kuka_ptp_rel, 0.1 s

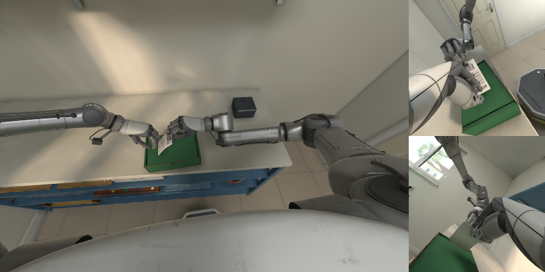R joints 45 42 -82 104 14 26 36, 476 82 973, -3 82 -57, -2 57 82, 0, tips 17 42 134, 25 56 135, 6 56 135, -12 51 131. L joints 64 73 -85 124 110 -33 -42, 469 180 930, -10 -12 -99, -4 99 -12, 7, tips 17 -39 134, 25 -62 136, 7 -62 135, -11 -63 131. Torso joints 793. Base. Head -8 56. Camera 126 -9 1479, 55 -8 -83, -14 -99 0

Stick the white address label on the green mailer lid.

R: PTP_REL {A1 -0.41, A2 0.04, A3 -0.30, A4 -0.81, A5 -0.15, A6 0.96, A7 -0.34}
L: PTP_REL {A1 0.02, A2 0.00, A3 -0.02, A4 0.03, A5 -0.04, A6 0.01, A7 0.05}
L: GRIP(0.0)
L: SET_thumb({thumb_x 0.2, thumb_y -1.2, thumb_z 0.0})
L: SET_index({index_x 0.0, index_y 2.0, index_z 0.0})
L: SET_middle({middle_x 0.0, middle_y 1.5, middle_z 0.0})
L: SET_ring({ring_x 0.0, ring_y 1.4, ring_z 0.0})
